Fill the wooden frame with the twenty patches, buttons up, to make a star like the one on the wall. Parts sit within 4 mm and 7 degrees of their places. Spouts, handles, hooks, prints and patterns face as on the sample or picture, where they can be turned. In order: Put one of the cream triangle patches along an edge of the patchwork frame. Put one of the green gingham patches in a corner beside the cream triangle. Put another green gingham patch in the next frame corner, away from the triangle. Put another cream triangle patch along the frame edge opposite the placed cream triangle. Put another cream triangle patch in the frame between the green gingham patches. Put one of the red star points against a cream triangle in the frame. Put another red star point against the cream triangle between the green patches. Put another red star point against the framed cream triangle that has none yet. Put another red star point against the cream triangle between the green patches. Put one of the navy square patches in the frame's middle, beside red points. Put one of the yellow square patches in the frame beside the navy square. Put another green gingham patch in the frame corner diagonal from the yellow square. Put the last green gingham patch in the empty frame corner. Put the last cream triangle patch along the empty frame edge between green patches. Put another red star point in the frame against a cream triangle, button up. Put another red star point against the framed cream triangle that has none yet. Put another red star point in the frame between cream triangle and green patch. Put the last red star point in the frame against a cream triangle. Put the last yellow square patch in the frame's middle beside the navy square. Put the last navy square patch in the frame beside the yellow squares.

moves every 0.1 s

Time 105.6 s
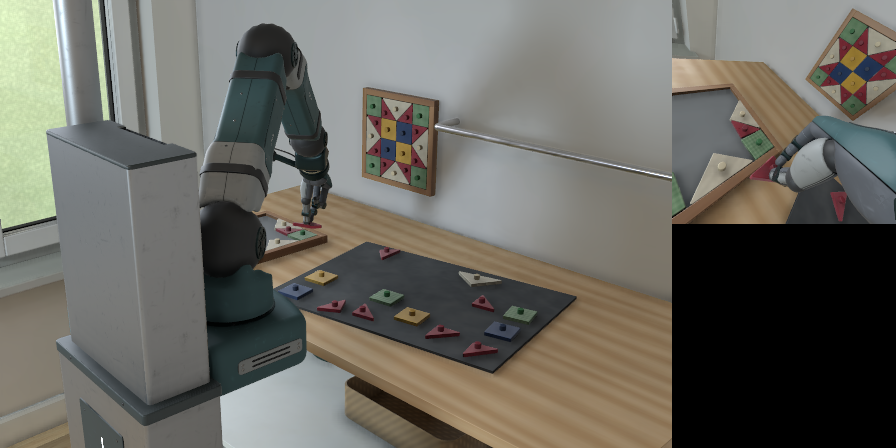C520 R482658694479598501546509588000t515538624i516557625m506544569e469553595

R467509532500498503500
R476509522501498502500
R485509513
R492508508501499500500
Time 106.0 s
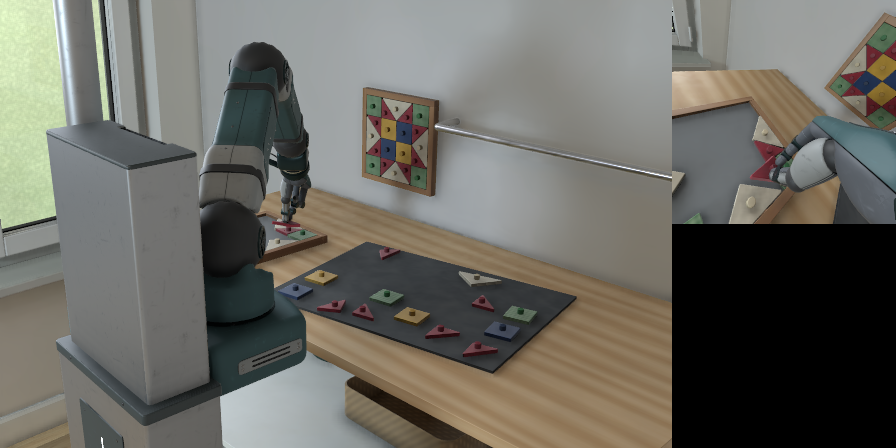C520 R471661704476597501543510590000t515538624i516557625m506544569e465561602

R496506504
Rt501503499
hold
hold
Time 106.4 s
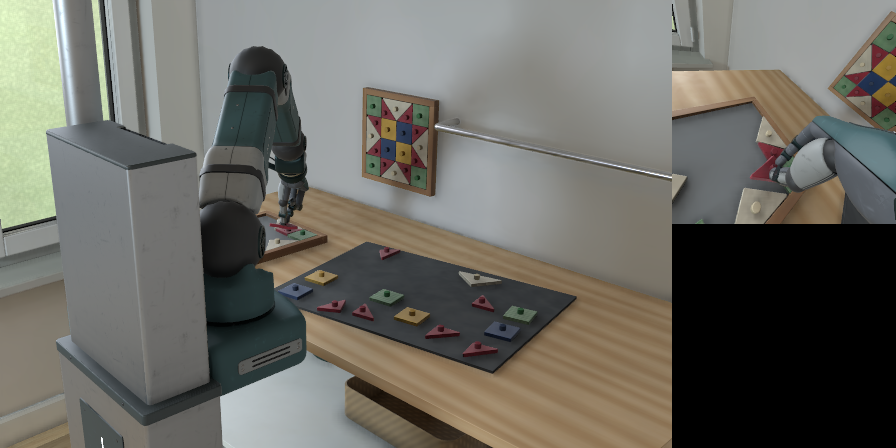C520 R470663705476597501542510590000t516538624i516557625m506544569e465562603

hold
R500505499499504503500
R500510498498508505500
R501513498498507505500
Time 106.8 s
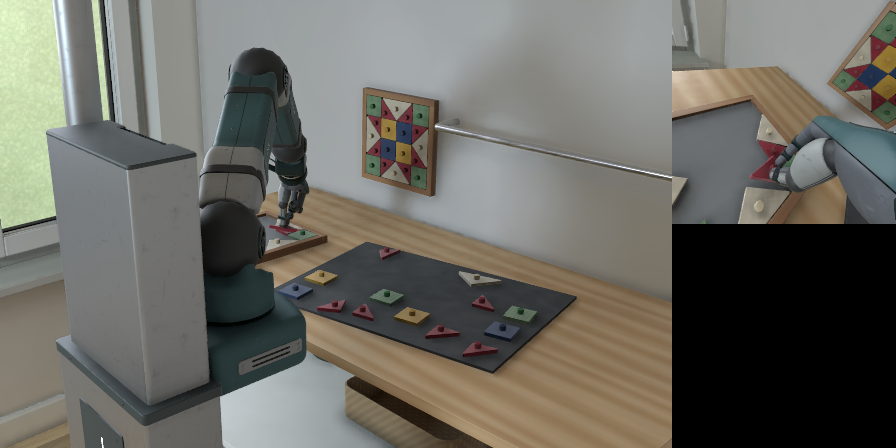C520 R470665705472596501547513587000t516538624i516557625m506544569e465563604

R501510499
R503506499499501501500
R504503498499501500500
R505502498500501500500
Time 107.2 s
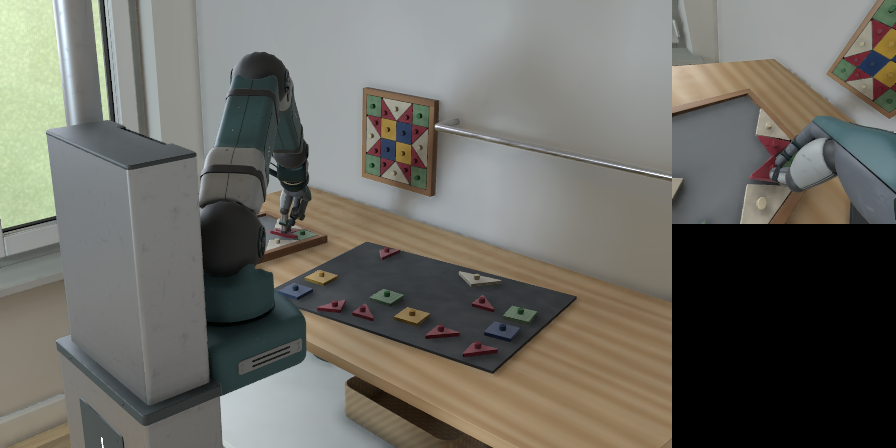C520 R471668704471596500550515585000t516538624i516557625m506544569e466565605

R504501499
R503503499
R501505499i500499500
Rt500501500
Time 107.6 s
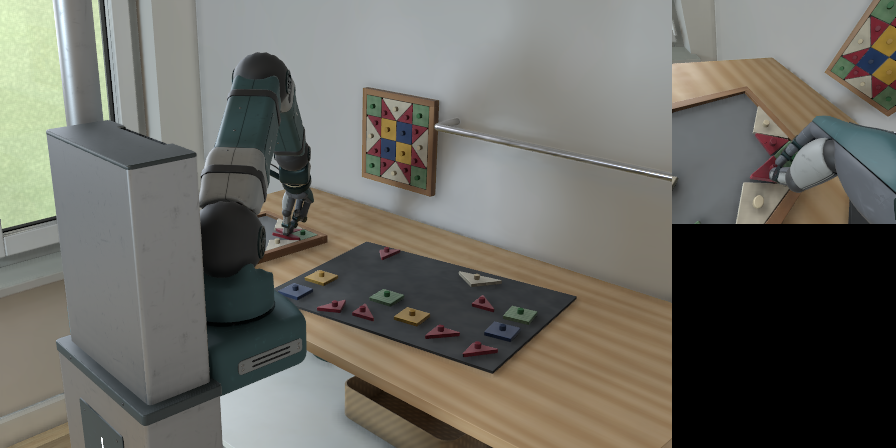C520 R472669704471596501550515585000t516538624i516557625m506544569e466565605

R500501500t500499500i500501500
Rt500496500i500503500
Rt500495500i499505500
Rt500491500i499509500m500500502
